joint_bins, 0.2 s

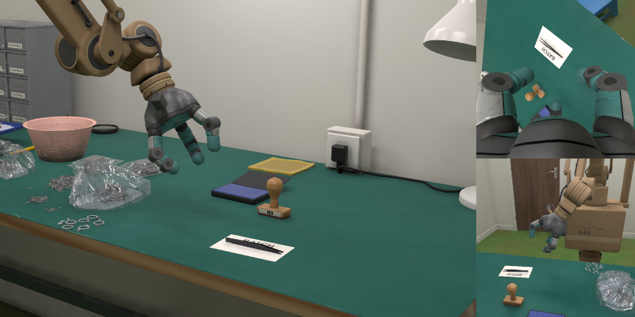R joints 8 48 140 -33 83 -101, 619 -202 150, 4 -56 -83, -7 83 -56, 70, tips 0 -46 119, 39 23 119, -39 23 119. Torso joints 99. Camera -385 -984 464, 80 55 -24, 57 -82 1

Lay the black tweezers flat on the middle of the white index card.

done
